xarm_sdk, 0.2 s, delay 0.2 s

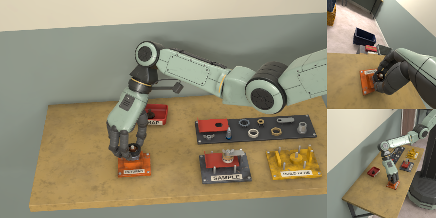R 637 -362 65, 0 0 -100, 77 64 0, 38, tips 19 27 149, 31 84 150, 8 84 150, -13 49 80. Camera 703 738 1094, -11 -77 -63, -98 18 -4
arm.set_servo_cartesian([636.8, -361.8, 65.4, 179.9, 0.1, 130.0])
arm.set_gripper_position(282)
arm.move_thumb(19.1, 26.8, 148.9)
arm.move_index(31.5, 84.4, 150.0)
arm.move_middle(8.5, 83.9, 150.3)
arm.move_ring(-13.3, 48.5, 79.5)

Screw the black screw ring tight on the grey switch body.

arm.set_servo_cartesian([636.3, -361.3, 65.0, 180.0, 0.0, 103.4])
arm.set_gripper_position(168)
arm.move_thumb(20.9, 37.9, 146.5)
arm.move_index(29.9, 79.9, 148.9)
arm.move_middle(7.5, 79.2, 148.4)
arm.move_ring(-13.2, 48.5, 75.5)
